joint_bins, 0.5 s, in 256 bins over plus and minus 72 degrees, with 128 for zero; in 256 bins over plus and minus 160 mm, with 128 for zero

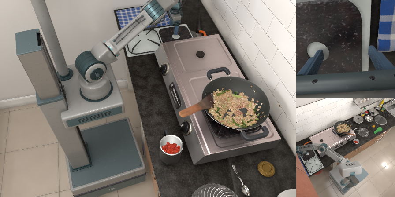R joints -16 66 40 57 -39 69 57, 624 367 23, -1 -1 -100, 10 99 -1, 92. Torso joints 488. Base. Camera 36 -909 1100, 19 58 -79, 95 -32 -1

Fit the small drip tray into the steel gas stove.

128 129 127 128 128 127 128 213 128 128 128 128
